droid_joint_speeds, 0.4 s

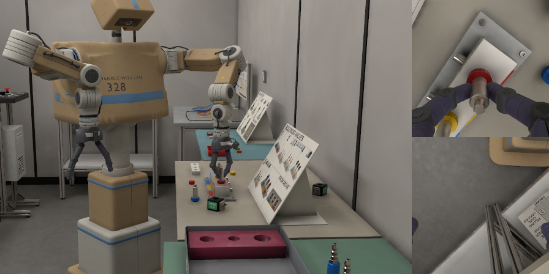R joints 110 47 -124 129 -67 -2 78, 298 -304 1016, 1 0 -100, 0 100 0, 126, tips 0 -74 146, 0 74 147. L joints 96 16 -127 92 -54 4 -107, 396 196 936, 0 0 -100, -4 -100 0, 10, tips 0 13 145, 0 -14 146. Torso joints 630. Base. Camera 1664 -1132 1426, -70 69 -19, 70 71 1

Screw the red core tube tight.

[-0.02, 0.00, -0.01, -0.01, 0.01, -0.01, -0.01, 0.00, 0.000, 0.000, 0.000, 0.000, 0.000, 0.000, 0.05, -0.05, -0.14, 0.01, 0.13, 0.04, -1.79, 1.00, 0.000, 0.000, 0.000, 0.000, 0.000, 0.000, 0.005, 0.000, 0.000, 0.000]
